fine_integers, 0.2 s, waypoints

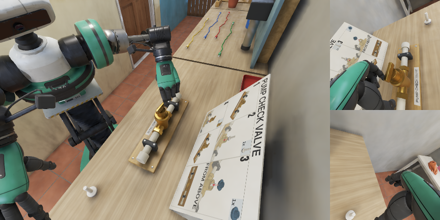R 547 -90 1046, 0 0 -100, 96 -30 0, 96, tips 15 -12 123, 21 106 124, 4 106 125, -13 107 122, -28 104 102. L 425 310 984, 1 0 -100, -90 44 -1, 32, tips 15 -14 124, 15 -79 125, 6 -44 74, -10 -40 66, -22 -39 60. Base. Camera 770 90 1396, -55 35 -76, 58 81 -5
54728,-9034,104632,25280,18628,-38,9600,1495,-1203,12307,2111,10565,12424,395,10633,12532,-1254,10668,12163,-2815,10436,10223,42465,30970,98415,-16603,26550,-48,3227,1493,-1379,12442,1460,-7850,12511,617,-4361,7436,-999,-4037,6621,-2166,-3890,5996,0,0,0

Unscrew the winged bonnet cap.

54677,-9004,104664,25278,18627,-33,9600,1492,-1200,12307,2113,10562,12425,393,10631,12533,-1256,10666,12164,-2816,10434,10224,42398,30969,98427,-16589,26558,-49,3050,1492,-1479,12442,1516,-7483,12496,612,-4284,7446,-1005,-4069,6624,-2142,-3887,5999,1,-3,1
